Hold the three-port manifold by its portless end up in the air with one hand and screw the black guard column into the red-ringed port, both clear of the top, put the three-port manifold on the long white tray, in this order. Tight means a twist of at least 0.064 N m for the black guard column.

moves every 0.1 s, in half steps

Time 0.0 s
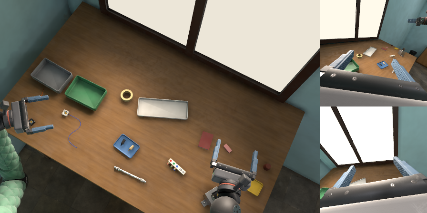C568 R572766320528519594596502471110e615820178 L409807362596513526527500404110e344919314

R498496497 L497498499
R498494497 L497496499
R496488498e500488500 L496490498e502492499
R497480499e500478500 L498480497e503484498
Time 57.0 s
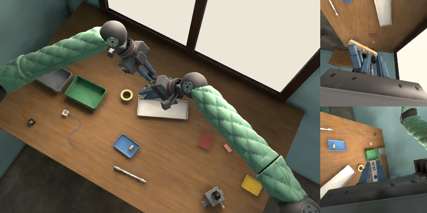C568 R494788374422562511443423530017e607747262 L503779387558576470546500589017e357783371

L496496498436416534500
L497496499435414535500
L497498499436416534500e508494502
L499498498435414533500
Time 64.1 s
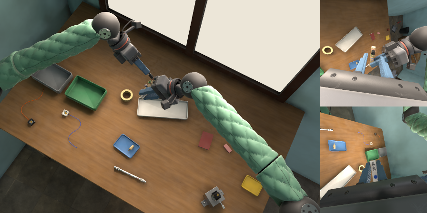C568 R494789374423563510443424533017e606747262 L495771391558576470541441430033e353780372

R508540512476518496500 L407470511480476510508
R512548514473522496500 L393482508480474510500
R513550516471524495500 L386486505479472511508
R512550514471524495500e485502529 L385490503479472511500e411494477
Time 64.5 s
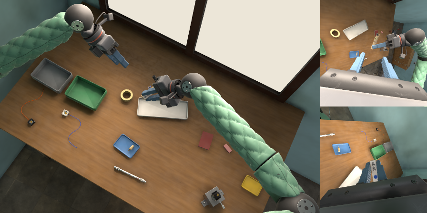C568 R497800377426566509448434555017e605748265 L474766393558576470558436449049e335778369

R512548514473524496500e485500531 L391492505480474510500e417492475
R512548514475524495500 L410492501484480508500e434490479
R513552513472524494500 L433494501488486508500
R514550515472526494500 L466496499493492504500
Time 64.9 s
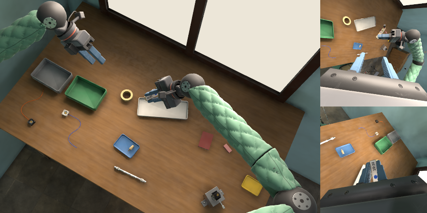C568 R500811380429570508458449575017e603747269 L455765393558576470568435467049e318776364

R516550513473526496500 L488498500
R515550512475526495500
R515554512475526495500e480508535
R512562511475526495500e476512540
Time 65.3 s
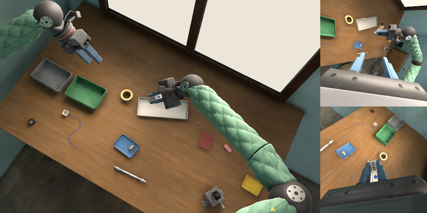C568 R503822384433574507473467590017e601748273 L453765394557576470570435469049e317775363

R510568512475526495500e475518538
R510574512477528494500e473522539 L498496497
R509578511477528494500
R511578510477528494500
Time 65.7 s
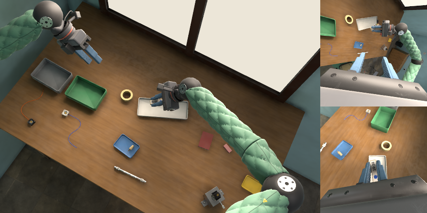C568 R505839387438578506491485599017e597750279 L453765394557576470569435468049e317776363

R513576508477526494500
R509570506482520495500e469530537
R505558504488514496500e474526529
R501542502e478526521
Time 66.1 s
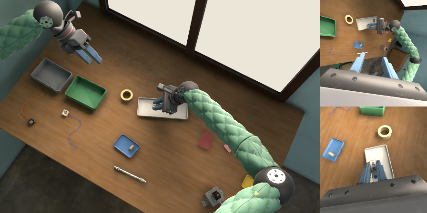C568 R507854389441581504506499600017e593755284 L453765394557576470569435468049e317775363

R502526499499504498500 L501496497
R501510497
hold
hold
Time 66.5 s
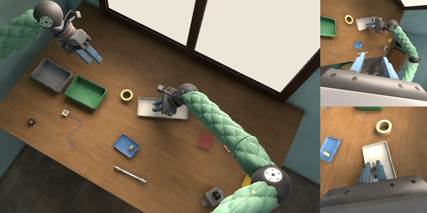C568 R507858389442581504508500600017e592756285 L453765394557576470569435468049e317775363

hold
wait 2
R502498496 L502498496
R503496498
R503496498
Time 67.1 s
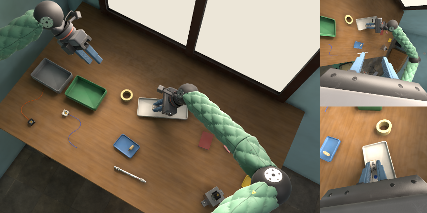C568 R508858389441581504507500600017e592757284 L454765393557576470569435468049e317776363

hold
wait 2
R501504497
R501512497500502500500
R499520496
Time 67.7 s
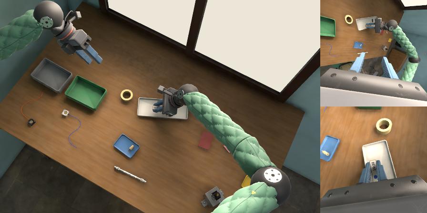C568 R508860389441581505508500600017e592758284 L454765393557576470569435468049e317776363

R501522497500502500500
R501520497
R501516497
R501510497
